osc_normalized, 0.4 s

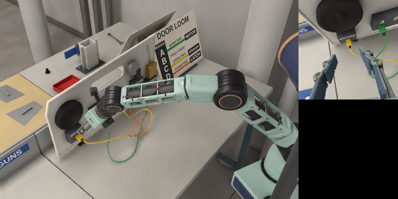R 472 587 227, 52 23 -82, 39 -92 -1, 60. Base. Camera -403 759 1113, 68 -33 -65, -44 -90 0

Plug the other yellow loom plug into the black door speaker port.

[-0.157, -0.068, 0.231, 0.000, -0.002, 0.007, 0.13, 0.000, 0.000, 0.000]
